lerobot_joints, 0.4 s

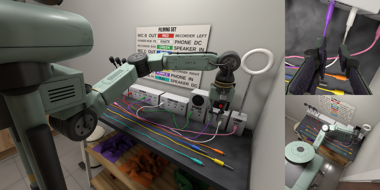R joints -8 112 86 85 -106 -95 -95, 681 -332 944, 10 2 -99, 28 -96 1, 20. Torso joints 584. Base. Camera 59 -414 1252, 73 58 -37, 63 -78 3
{"j1.pos": -7.5, "j2.pos": 112.4, "j3.pos": 86.2, "j4.pos": 85.4, "j5.pos": -106.2, "j6.pos": -95.3, "j7.pos": -95.4, "grip.pos": 17, "t1.pos": 584.0, "forward.pos": 0.0, "left.pos": 0.0, "turn_left.pos": 0.0}

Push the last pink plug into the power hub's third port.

{"j1.pos": -23.4, "j2.pos": 110.9, "j3.pos": 79.9, "j4.pos": 99.5, "j5.pos": -106.9, "j6.pos": -97.8, "j7.pos": -108.7, "grip.pos": 17, "t1.pos": 584.5, "forward.pos": 0.0, "left.pos": 0.0, "turn_left.pos": 0.0}
